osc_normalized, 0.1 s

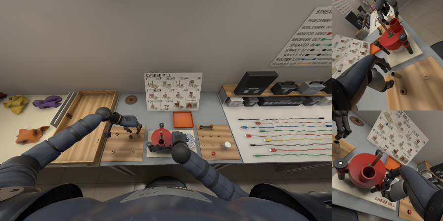R 350 -47 990, 1 1 -100, 100 -7 0, 26, tips 16 27 124, 24 67 125, 6 67 125, -10 42 56, -22 42 51. L 442 201 963, 0 0 -100, -18 98 0, 29, tips 15 -24 124, 24 -69 125, 7 -69 125, -10 -40 66, -21 -39 60. Base. Head 0 54. Camera 123 0 1626, 58 0 -81, 0 -100 0

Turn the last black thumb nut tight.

[0.000, 0.000, 0.000, 0.001, 0.000, 0.116, 0.40, -0.003, -0.009, -0.003, 0.001, 0.012, 0.001, 0.000, 0.009, 0.000, 0.000, 0.000, 0.000, 0.000, 0.000, 0.000, 0.000, 0.000, 0.000, 0.000, 0.000, 0.000, 0.38, 0.000, 0.000, 0.000, 0.000, 0.000, 0.000, 0.000, 0.000, 0.000, 0.000, 0.000, 0.000, 0.000, 0.000, 0.000, 0.000, 0.000, 0.000, 0.000, 0.000]
